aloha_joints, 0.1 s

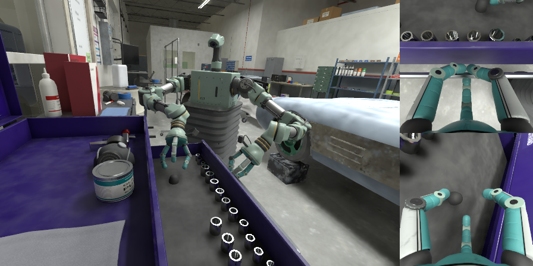R joints 80 6 -95 83 -162 63 -71, 653 131 69, 68 38 -63, 70 -60 39, 70, tips 0 -44 147, 37 21 147, -37 22 147. L joints 29 60 -26 100 -114 67 -105, 549 329 38, 51 -51 -69, -37 -86 36, 7, tips 0 10 146, 9 -4 144, -14 -7 147. Torso joints 333. Camera 1188 506 427, -84 -43 -33, -47 88 5
[0.510, 1.054, -0.461, 1.754, -1.986, 1.174, -1.836, 0.05, 0.000, 0.010, 0.146, 0.009, -0.004, 0.144, -0.014, -0.007, 0.147, 1.402, 0.102, -1.652, 1.445, -2.832, 1.105, -1.232, 0.49, 0.000, -0.044, 0.147, 0.037, 0.021, 0.147, -0.037, 0.022, 0.147, 0.333]

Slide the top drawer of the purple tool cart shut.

[0.509, 1.058, -0.459, 1.754, -1.984, 1.175, -1.838, 0.00, 0.000, 0.006, 0.144, 0.007, -0.004, 0.143, -0.006, -0.003, 0.143, 1.523, 0.190, -1.652, 1.702, -2.790, 1.288, -1.214, 0.56, 0.000, -0.048, 0.147, 0.042, 0.024, 0.147, -0.042, 0.024, 0.147, 0.333]
